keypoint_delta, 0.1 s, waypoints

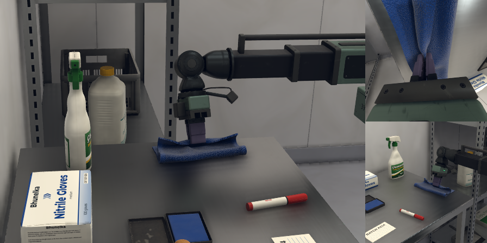R 50 590 1386, 13 92 -37, 30 -39 -87, 5. Camera 1519, 1 37 93, 100 -3 0

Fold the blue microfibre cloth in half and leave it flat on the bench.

R500500499492511525508490477
